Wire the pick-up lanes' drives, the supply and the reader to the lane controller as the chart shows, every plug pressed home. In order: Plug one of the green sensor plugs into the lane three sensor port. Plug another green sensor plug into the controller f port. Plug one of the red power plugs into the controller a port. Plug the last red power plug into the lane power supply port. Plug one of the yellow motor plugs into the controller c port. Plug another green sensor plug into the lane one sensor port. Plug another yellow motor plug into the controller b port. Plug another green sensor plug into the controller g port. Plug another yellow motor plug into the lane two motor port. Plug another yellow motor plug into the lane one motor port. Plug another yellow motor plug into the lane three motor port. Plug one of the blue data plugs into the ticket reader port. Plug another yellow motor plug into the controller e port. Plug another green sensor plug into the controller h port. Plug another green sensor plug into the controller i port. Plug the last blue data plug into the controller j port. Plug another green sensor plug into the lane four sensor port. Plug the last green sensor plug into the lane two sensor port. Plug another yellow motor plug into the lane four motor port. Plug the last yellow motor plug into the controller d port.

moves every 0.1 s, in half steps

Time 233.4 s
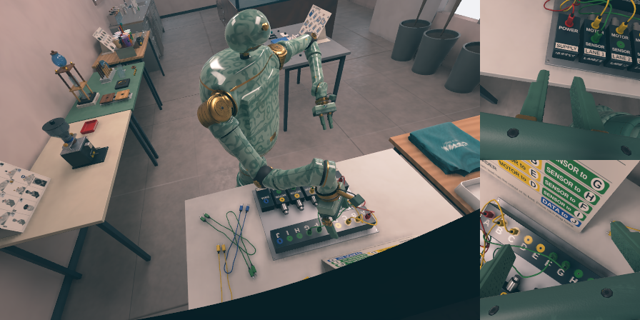C547 R564673331536591477446500416110e504671381 L598697473513564424401500484026e582621573

B514514500
B508508500
hold
hold
hold
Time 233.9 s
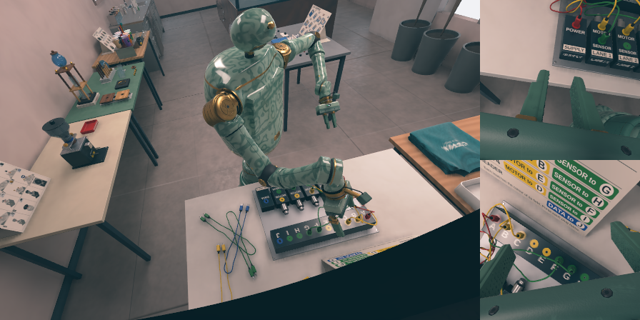C547 R568673332536590477446500416110e509671382 L602697474513564424401501484026e588621575

hold
hold
hold
R497500497497496503500
R496502491489488507500
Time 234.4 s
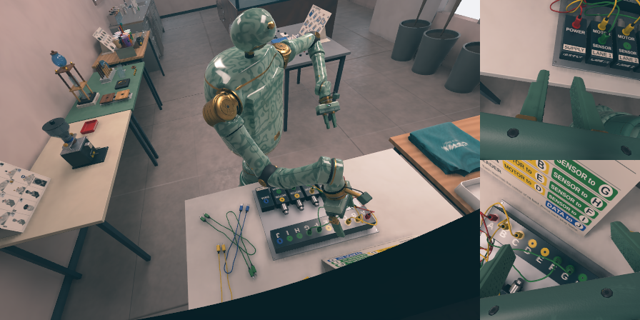C547 R568673331535591476448497415110e509671382 L602697474513564424401501484026e588621575

R494502485480480509500
R493504479473474515500
R493506473466466521500e480506487
R494506469459458525500e473506484
R495504466454450531500e471506483
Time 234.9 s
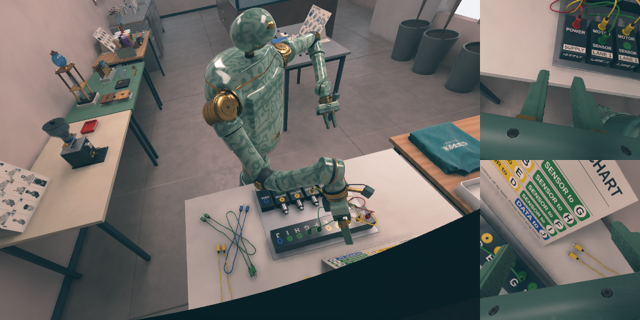C547 R566674324528586458482461410110e504673380 L602697474513564424401501484026e588621575

R499502465450442538500e469506483
R504502466445436543500e466508482
R510502468440430549500e460508481
R518506475436422556500e456508481
R525508483433416561500e451506480
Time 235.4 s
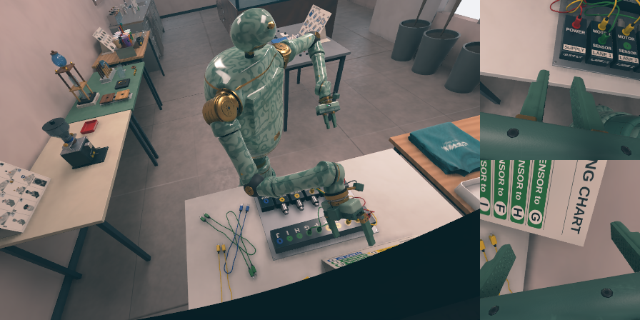C547 R569676316529567432560432458110e495674374 L602697474513564424401501484026e588621575

R531516494431412568500e444504477
R535526507427408571500
R534538520425404575500
R526548528421404576500
R512560532415402580500e425488472
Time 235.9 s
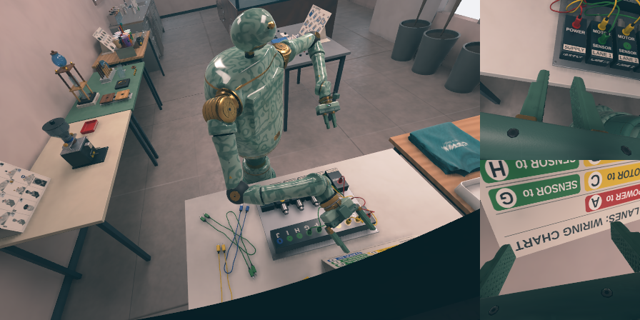C547 R578686320555544429579502561110e478673367 L602697474513564424401501484026e588621575

R492568533410402583500e419482474
R470568526405406580500e413470467
R448562514399408580500e410456464
R431554504396410577500e412446463
R419544498397412572500e417436466
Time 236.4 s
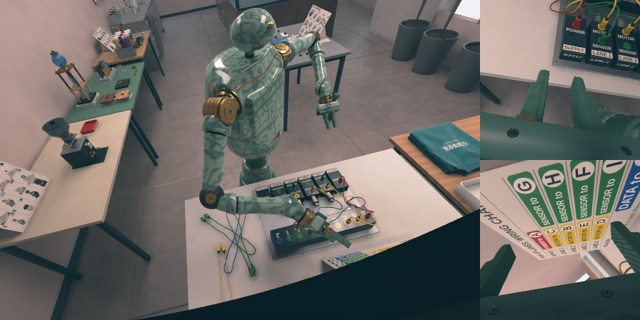C547 R565703324578538451480590538110e455664358 L602697474513564424401501484026e588621575

R408540497394412571500e421426467
R399538500397410566500e430418471
R389538504401406565500e438414475
R384536507410406561500e449410478
R375532512418402557500
